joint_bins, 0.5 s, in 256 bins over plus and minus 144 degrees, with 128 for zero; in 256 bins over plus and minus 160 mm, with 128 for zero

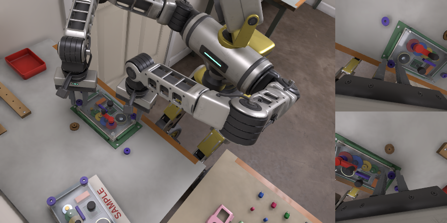R joints 110 37 -108 90 -74 85 -2, 488 -183 56, 0 -1 -100, 78 -62 0, 25. L joints 112 6 -104 95 -68 78 106, 378 -45 55, 0 0 -100, 39 -92 0, 25. Torso joints 253. Base. Camera 719 316 737, -51 -36 -78, -74 65 18

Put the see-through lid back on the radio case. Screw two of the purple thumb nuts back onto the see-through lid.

126 128 130 128 127 129 88 4 132 127 123 128 133 124 166 9 129 128 128 128
